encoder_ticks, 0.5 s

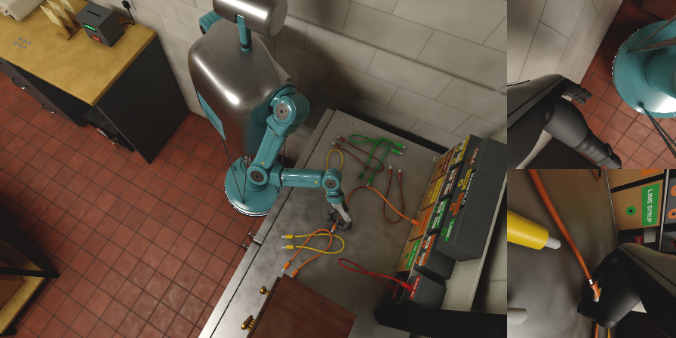R joints -31 0 62 128 -12 -82 9, -7 -604 1059, -53 -18 -83, 32 -95 0, 4, tips 18 33 105, 18 61 107, 6 43 74. L joints 5 6 -33 25 17 -39 25, 93 230 657, -75 -4 -66, -65 -16 75, 96, tips 15 12 123, 21 -106 124, 4 -106 125. Torso joints 525. Base. Camera -373 -656 2282, 19 34 -92, 82 -58 -5
1690,2046,2749,3505,1914,1114,2147,4,18,33,105,18,61,107,6,43,74,2110,2118,1673,2331,2246,1604,2336,96,15,12,123,21,-106,124,4,-106,125,525,0,0,2048

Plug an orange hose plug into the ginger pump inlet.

1689,2053,2757,3523,1925,1089,2138,0,19,46,100,20,48,101,6,44,69,2109,2118,1673,2332,2246,1604,2336,96,15,12,123,21,-106,124,4,-106,125,525,0,0,2048
